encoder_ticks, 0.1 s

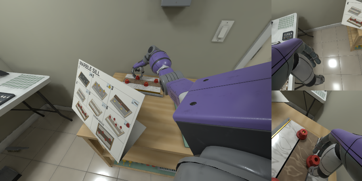R joints 78 45 11 43 51 -85 -60, 562 -549 54, 0 0 -100, 92 40 0, 34, tips 15 22 124, 24 72 125, 6 71 125, -10 40 66. L joints 150 28 -80 34 90 -115 -19, 558 292 435, -37 20 -91, -79 44 42, 30, tips 15 -24 125, 23 -69 125, 6 -69 125, -10 -40 66. Torso joints 392. Base. Head -49 41. Camera 155 -63 459, 50 -56 -66, -75 -66 0
2931,2561,2177,2541,2632,1086,1362,34,15,22,124,24,72,125,6,71,125,-10,40,66,3756,2365,1141,2438,3074,739,1830,30,15,-24,125,23,-69,125,6,-69,125,-10,-40,66,392,0,0,2048,1496,2518

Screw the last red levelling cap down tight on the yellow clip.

2933,2561,2177,2537,2632,1086,1359,35,14,23,124,24,72,125,6,71,125,-10,40,66,3756,2364,1141,2437,3074,739,1830,30,15,-24,125,23,-69,125,6,-69,126,-10,-40,66,392,0,0,2048,1497,2518
